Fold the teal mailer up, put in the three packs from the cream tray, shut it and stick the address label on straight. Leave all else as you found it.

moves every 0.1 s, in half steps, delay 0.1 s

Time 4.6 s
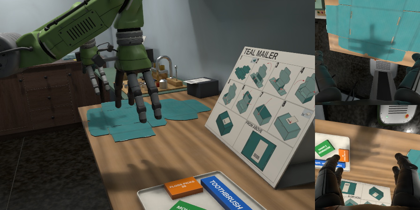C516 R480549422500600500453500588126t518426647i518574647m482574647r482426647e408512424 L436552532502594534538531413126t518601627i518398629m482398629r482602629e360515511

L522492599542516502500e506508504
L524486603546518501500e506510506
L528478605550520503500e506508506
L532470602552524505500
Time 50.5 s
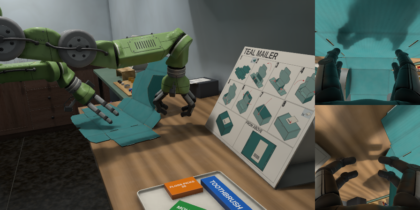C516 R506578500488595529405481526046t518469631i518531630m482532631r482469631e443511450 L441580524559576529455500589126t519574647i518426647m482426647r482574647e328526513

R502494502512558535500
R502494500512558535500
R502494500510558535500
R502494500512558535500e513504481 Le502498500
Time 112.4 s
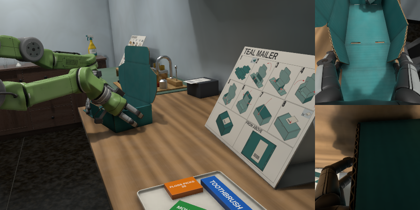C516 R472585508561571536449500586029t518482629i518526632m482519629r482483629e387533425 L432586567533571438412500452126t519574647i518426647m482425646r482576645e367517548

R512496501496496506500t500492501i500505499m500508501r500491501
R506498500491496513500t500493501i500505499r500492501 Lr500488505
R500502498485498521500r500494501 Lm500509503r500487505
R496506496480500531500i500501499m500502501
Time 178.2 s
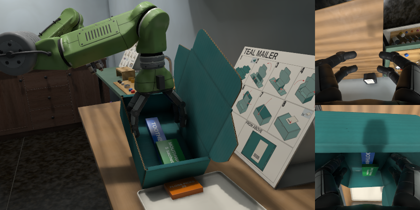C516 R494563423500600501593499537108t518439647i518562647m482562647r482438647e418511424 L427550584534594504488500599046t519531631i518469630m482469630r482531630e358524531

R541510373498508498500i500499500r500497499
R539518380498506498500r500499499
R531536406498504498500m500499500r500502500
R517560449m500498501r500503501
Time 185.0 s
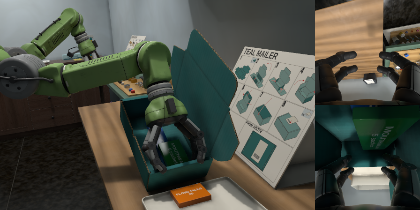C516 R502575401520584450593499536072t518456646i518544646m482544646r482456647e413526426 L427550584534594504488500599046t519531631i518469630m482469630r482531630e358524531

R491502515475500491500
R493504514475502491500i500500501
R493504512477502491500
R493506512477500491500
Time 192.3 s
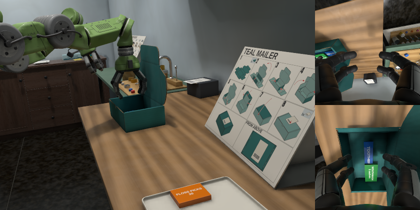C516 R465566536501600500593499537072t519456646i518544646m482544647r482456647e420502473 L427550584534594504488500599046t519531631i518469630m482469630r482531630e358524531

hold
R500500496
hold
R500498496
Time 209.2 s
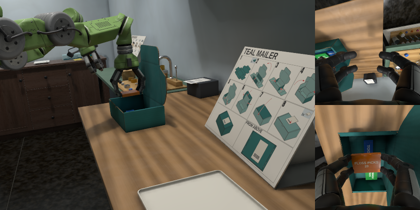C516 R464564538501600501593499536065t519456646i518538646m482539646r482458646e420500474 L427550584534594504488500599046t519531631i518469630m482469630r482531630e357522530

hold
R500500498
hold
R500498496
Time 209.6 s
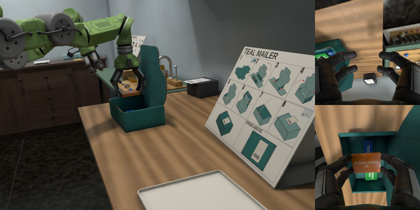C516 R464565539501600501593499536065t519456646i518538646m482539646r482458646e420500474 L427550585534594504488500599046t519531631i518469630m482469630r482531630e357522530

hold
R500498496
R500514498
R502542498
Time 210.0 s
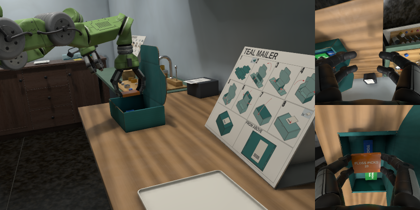C516 R464565539501600501593499536065t519456646i518538646m482539646r482458646e420500474 L427550585534594504488500599046t519531631i518469630m482469630r482531630e357522530

R504560498
R504566498
R502556498
R500536498
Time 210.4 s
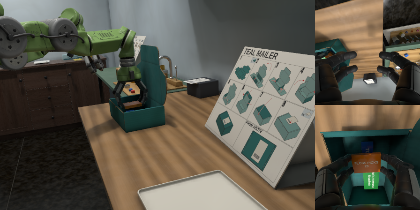C516 R465579539500600500593500536065t519456646i518538646m482539646r482458646e421505475 L427550585534594504488500599046t519531631i518469630m482469630r482531630e357522530

R498520498
R498516498
R500512498
hold
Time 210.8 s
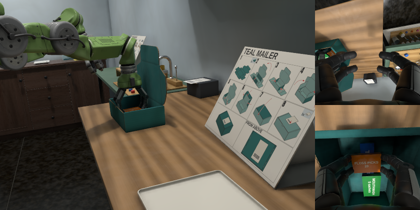C516 R465584539501600500593499536065t519456646i518538646m482539646r482458646e421507476 L427550585534594504488500599046t519531631i518469630m482469630r482531630e357522530

hold
R498498496
hold
hold
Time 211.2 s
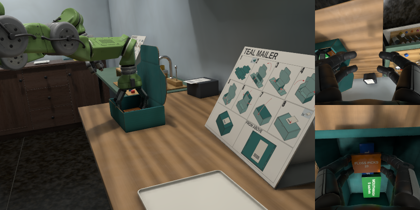C516 R465584539501600501593499536065t519456646i518538646m482539646r482458646e421507476 L427550585534594504488500599046t519531631i518469630m482469630r482531630e357522530

hold
Rt500509499i500484497m500484497r500520497
Rt500503500i500494500m500495500r500507500
Rt500499500i500501500m500501500r500499500
Rt500499500i500501500m500501500r500499500
Rt500498500i500501500m500501500r500499500
Rt500498500i500501500m500502500r500498500
Rt500495500i500506500m500507500r500495500
Ri500509500m500507500r500495500
Rt500499500i500507500r500497500
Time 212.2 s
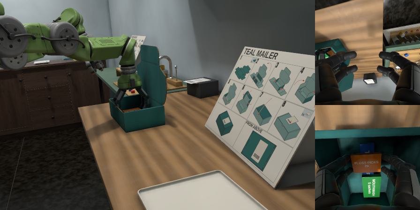C516 R465584539501600501593499536079t519450646i518545647m482546647r482452646e421507476 L427550585534594504488500599046t519531631i518469630m482469630r482531630e357522530

hold
Rr500501500
Rt500501500
R500494498
R498472498
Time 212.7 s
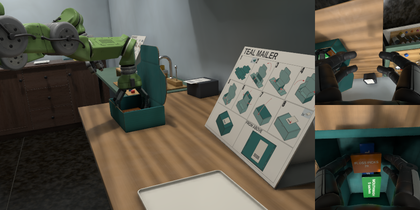C516 R465583539501600501593499536081t519451646i518548647m482549647r482451646e421507476 L427550585534594504488500599046t519531631i518469630m482469630r482531630e357522530

R498446496e498486496
R494428494500498500500e496484496
R491420490498496500500
R481426477498482500500
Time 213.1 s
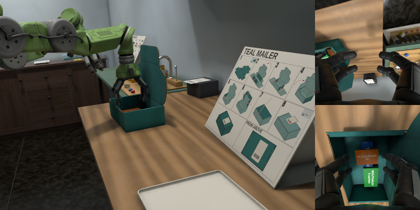C516 R464569538501600501593498538081t519451646i518548647m482549647r482452646e420503474 L427550585534594504488500599046t519531631i518469630m482469630r482531630e357521530

R472438464498466500500
R465454454498456502500
R465466454498456502500
R478482469498472502500
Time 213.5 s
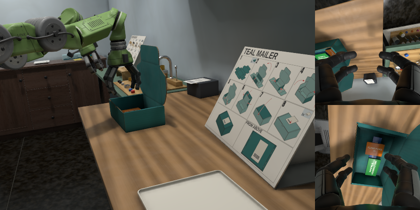C516 R459559531502600501580498560081t519451646i518548647m482549647r482452646e415503468 L427550585534594504488500599046t519531631i518469630m482469630r482531630e357521530

hold
hold
hold
hold
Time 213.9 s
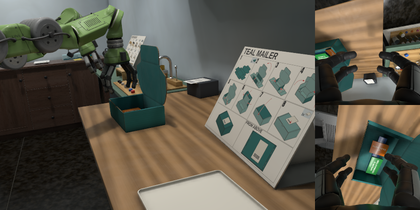C516 R457558529501600500575499566081t519451646i518548647m482549647r482452646e413503465 L427550585534594504488500599046t519531631i518469630m482469630r482531630e357521530

hold
hold
R496498496
R498498496
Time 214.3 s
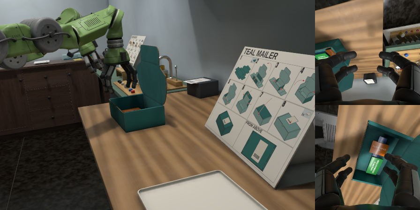C516 R457557529501600500575499566081t519451646i518548647m482549647r482452646e413503465 L427550585534594504488500599046t519531631i518469630m482469630r482531630e357521530

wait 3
Rt500499500i500502500m500501500r500499500
Rt500492501i500508501m500507501r500492501
Rt500485502i500517501m500516501r500483502
Rt500481501i500522500m500521500r500479501
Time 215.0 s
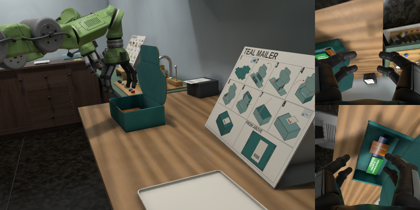C516 R457557529501600500575499566085t519449647i518551647m482550647r482450647e413503465 L427550585534594504488500599046t519531631i518469630m482469630r482531630e357521530

Rt500485500i500518499m500519499r500482499
Rt500490499
Rt500493498
Rt500496499
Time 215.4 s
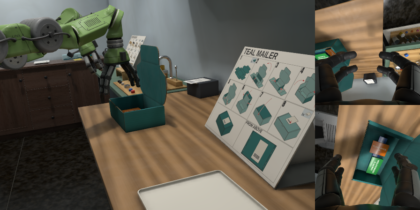C516 R457557529501600500575499566126t519429648i518573647m482573647r482427647e413503465 L427550585534594504488500599046t519531631i518469630m482469630r482531630e357521530

Rt500499500
B496502496
Rt500501500 B486509487
B474518475
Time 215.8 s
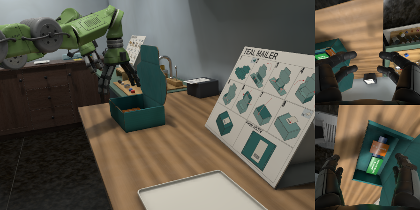C516 R457558528500600500576500565126t519426647i518574647m482574647r482426647e410503464 L427551584534594504488500599046t519531631i518469630m482469630r482531630e355521530

B465525467
B463526466
B469521473
B482512484
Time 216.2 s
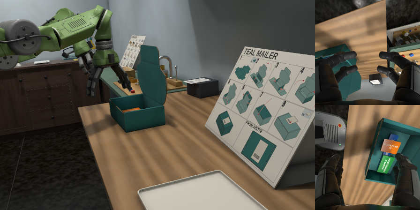C516 R443557519501600500581499558126t519426647i518574647m482574647r482426647e392503460 L419550578535594501498500600046t519531631i518469630m482469630r482531630e344521531

hold
hold
hold
hold
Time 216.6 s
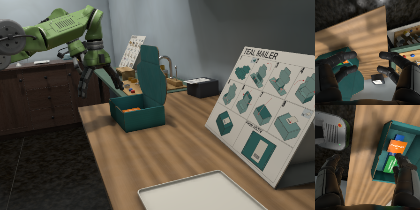C516 R442557518501600500582499557126t519426647i518574647m482574647r482426647e391504460 L419550577534594500500500600046t519531631i518469630m482469630r482531630e343521531

hold
hold
hold
hold
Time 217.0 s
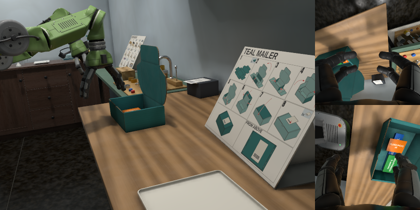C516 R442557518501600500582499557126t519426647i518574647m482574647r482426647e391503459 L419550577534594500500500600046t519531631i518469630m482469630r482531630e343521531

hold
hold
R515496489501484488500t500506500i500494500m500494500r500505500 L519506485496526492500t500504505i500493508m500493508r500507508
R531494482501466476500t500511500i500489500m500488500r500511500 L537516474489550483500t500509512i500489515m500488515r500513515
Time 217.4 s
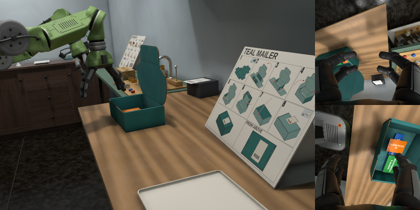C516 R443558518500600500583500557126t519426647i518574647m482574647r482426647e391503460 L420551577534594500500500600046t519531631i518469630m482469630r482531630e343521531

R539496480500460474500t500512500i500489500m500488500r500511500 L545520473487558479500t499515515i500485515m500486515r500515515
R543496479500460474500t500509499i500490499m500489499r500511499 L549520473487560479500m500491509
R545498479502462472500t500506500i500490500m500489500r500511500 L552522471487560481500m500496503r500504503
R543498477502462472500t500505500i500489500m500489500r500511500 L552522471487560481500t500502501
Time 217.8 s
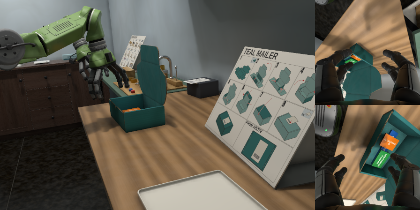C516 R451557514518598504562486577106t519439647i518561647m482561647r482439647e389510456 L429555571541588476541506591076t518545646i518454646m482454646r482546646e348522537

R543496477500460472500t500505500i500489500m500488500r500512500 L552520469487560479500t500500499
R543496477500460472500t500506500i500489500m500488498r500511499 L552520469487558479500
R541496478502460474500t500508500i500489495m500488493r500511494 L554524469487558479500
R543498477502460474500t500508500i500489490m500487487r500512488 L554530471489554481500
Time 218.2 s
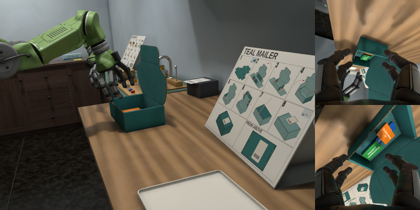C516 R463556510538591515528474592084t519447647i518547647m482545646r482454646e385519448 L442561563534577446581505559078t518547646i518453647m482453647r482547647e364517549

R543498477502462472500t500509499i500488485m500489486r500513485 L553542473493538486500
R543498477502462472500t500509495i500493490m500496493r500504493 L545552477496518492500
R543498477500460472500t500509491i500496493m500497495r500504494 L525536487500506496500
R543496477500460472500t500509488i500498497m500499498
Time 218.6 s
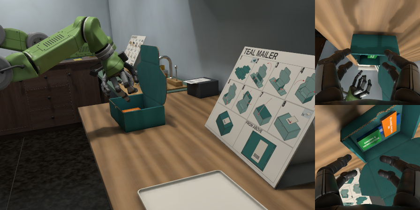C516 R473555506549582529494470595059t519458644i518533633m482533632r482467633e384525441 L453571558525570433593502536078t518547646i518453647m482453647r482547647e376512554

R541496476502460472500t500510491i500498499m500498499r500502499
R541496478502460472500t500511499i500489496m500489496r500510496
R545498479502460472500t500499501i500499500m500499500r500500499
R547500479502460474500t500500496m500502500r500499500
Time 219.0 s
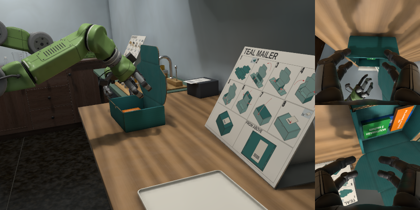C516 R483555502554571545460474588040t519471635i518527630m482527629r482473630e385529436 L453571558526571434593500537078t518547646i518453647m482453647r482547647e376513554

R545500477502462474500t500498495
R545498477502462472500t500501497
R545496477500460472500t500500499
R545496477500460472500
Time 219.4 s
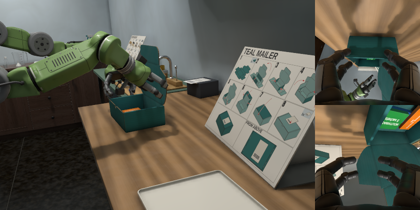C516 R494554498551560562432484571046t519469631i518530631m482531630r482470631e391530433 L453571558526571434593500537078t518547646i518453647m482453647r482547647e376513554

R545496477502460472500
R543496479502464474500
R525496487501478484500
hold
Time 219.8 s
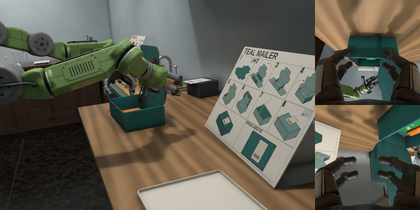C516 R503554494542550576413499549046t519469631i518530631m482531630r482470631e402528431 L453571558526571434593500537078t518547646i518453647m482453647r482547647e376513554

R496498498
hold
hold
hold
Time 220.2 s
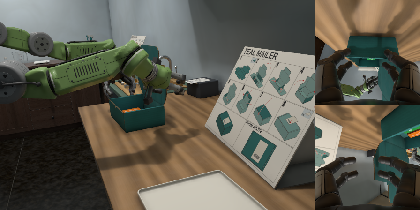C516 R503553494542550576412499548046t519469631i518530631m482531630r482470631e401528431 L453571558526571434593500537078t518547646i518453647m482453647r482547647e376513554

R500500500
R498500502
hold
L496496498
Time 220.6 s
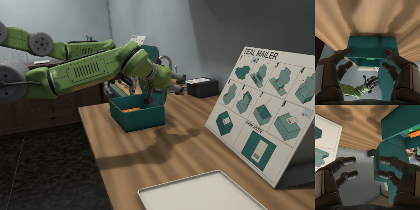C516 R504554494542550576412499548046t519469631i518530631m482531630r482470631e402528431 L453571558526571434593500537078t518547646i518453647m482453647r482547647e376513554

R498498498
hold
L498504496
L500516492
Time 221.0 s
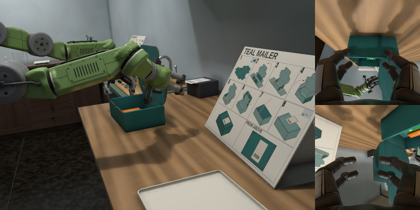C516 R503554494542550576412499548046t519469631i518530631m482531630r482470631e402528431 L453571558526571434593500537078t518547646i518453647m482453647r482547647e376513553

R493498512 L500520492
R484498535 L500518494
R479498549500500498500 L496518498
R477498555 L494524498
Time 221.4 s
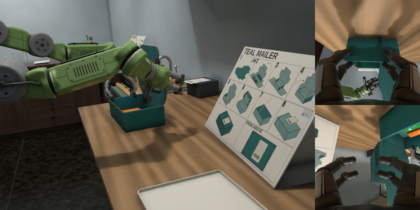C516 R501554499542550576412499548046t519469631i518530631m482531630r482470631e400529433 L454574557526571434593500537078t518547646i518453647m482452646r482546647e376513554

R481500549500508500500 L494526498
R484502535500520500500 L492526498502502502500
R485504521500532500500 Lm500502501
R488504509500542500500
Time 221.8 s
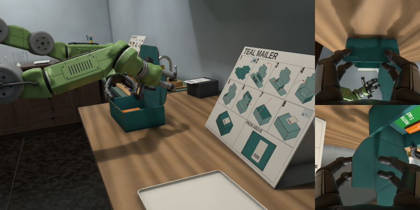C516 R498554507547550573416500555046t519469631i518531631m482531630r482470631e396530436 L454574557527570434593500537078t518547646i518453647m482451646r482546646e377513554

R484504505500546500500 Lr500503501
R476506505500546500500 Lm500503502
R469510510500544500500
R461516518500536498500 Lm500504502r500503501
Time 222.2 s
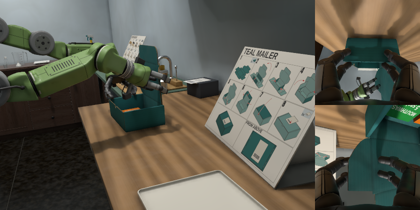C516 R494555508570550551441500581046t519468631i518531631m482531630r482470631e383534438 L454574557527570433593500537078t518547646i518453647m482452646r482546646e378512555

R457520527500524498500t500501499 Lr500504500
R458522531 Lm500504501
R462526536500500500500t500502499
R470528542500492500500
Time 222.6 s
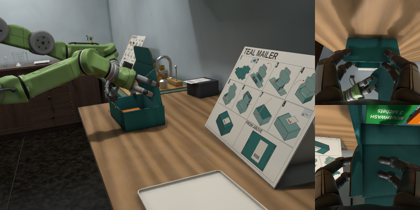C516 R485559513577549541453500588046t519468630i518531631m482531630r482469631e378535439 L454574557526570433593500537078t518547646i518453647m482452647r482546646e378512555

R485526547498486502500t500501500 Lm500504501
R501518552498482504500r500505499
R517512549497484510500t500499501r500506499 Lr500503501
R528504538495488516500r500506499
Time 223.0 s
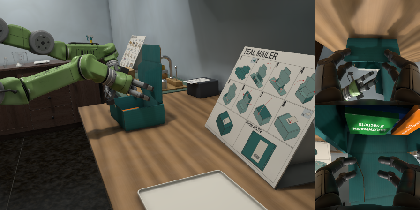C516 R482563522573550547446500584045t519470630i518531631m482531630r482466631e380535441 L454574557526570433593500537078t518547646i518453647m482453646r482547646e378512555

R517500517
R489500491502502496500
R463500478503506488500
R451496479502506492500 Lm500505501r500505501
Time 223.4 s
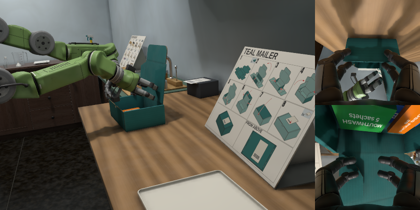C516 R483564524569554549443499582046t519469631i518531631m482531630r482471630e380534442 L454574557527570433593500537078t518547646i518453647m482452647r482546647e377512555

R445492483r500499500 L492510498m500505501
R441492487498502502500 L492486502
R453494491 L494474502r500503500
R476494493r500498501 L496478500m500499500r500500499
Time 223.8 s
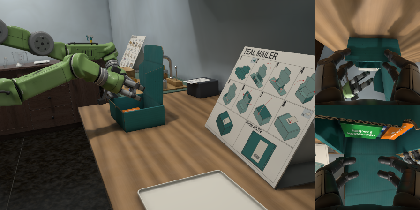C516 R472563521571553547445499584046t519469631i518531631m482531630r482471630e373536437 L453573557525570434593501536078t518547646i518453647m482456647r482550647e376513554

Lm500497499r500498499
L498496496r500497499
Lr500498500
hold
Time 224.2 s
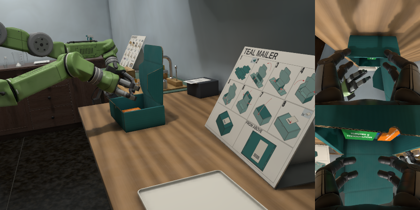C516 R469562521571553547445500584046t519469631i518531631m482531630r482469631e371536436 L453571558526571434593500536078t518547646i518453647m482454647r482548646e376513553

Lm500499500
R499498490498498502500t500498502i500504503m500503504r500496503 L494496504t500498500i500503500m500503499r500497500
R499494450491486513500t500494507i500508510m500509511r500492510 L472478536t500492494i500508494m500509492r500491494
R499490410483472521500t500486515i500510514m500510514r500490514 L454460569498496500500t500489489i500512488m500512487r500488488
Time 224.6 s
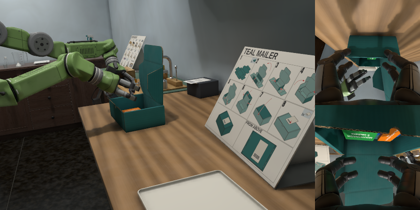C516 R469562519569555547444500583049t519468632i518532633m482533632r482467633e371535434 L452570559525571434593500536075t518546646i518454647m482455646r482546646e374513555

R500490402481460521500t500487513i500508510m500508510r500492510 L470454572496482496500t500487485i500512485m500512486r500487485
R505494416485452517500t500491508i500508507m500508507r500492507 L499458556494468492500t500491494i500504499m500503500r500496499
R514500439491446511500t500495503m500505503r500495503 L532466534489454489500t500492500i500512499m500511499r500489499
R524504461494442504500t500499500 L557474515487446487500t500504503i500502496m500501497r500498496
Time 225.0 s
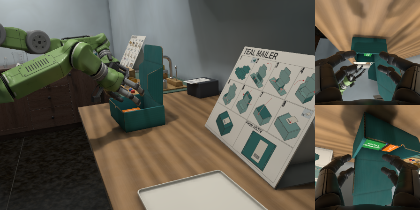C516 R469561500544569557421500561075t519454647i518545646m482545646r482455646e375532430 L449561574540567437585498552049t518531634i518466636m482467636r482534636e368513559

R526508472498440502500 L568478506487442485500t500504499i500500494m500500494r500500494
R525508477500440502500 L570476504487440485500t500502495i500497495m500497496r500503495
R523508479500440500500 L568476502485438485500t500498495
R523508481500442500500 L562476500487442485500
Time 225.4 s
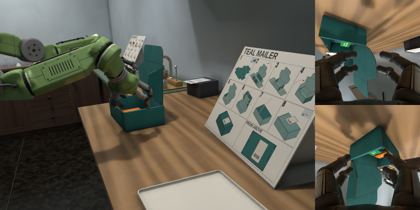C516 R473563496518571569403499526078t519453647i518547647m482547647r482453647e388529431 L463556576566558452559498580048t518533634i518469632m482470631r482531631e365519553

R523510483500442500500 L536486500493464488500
R521514487500444500500 L512494499
R512526507498452500500
R502534526498462500500
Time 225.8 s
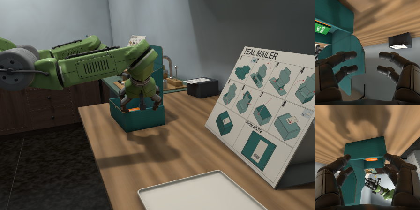C516 R478567492483570569403500477078t519453647i518547647m482547647r482453647e415517434 L472553577581550469535500593046t518531631i518469631m482470631r482531630e362524547

R495522520498478498500
hold
hold
hold
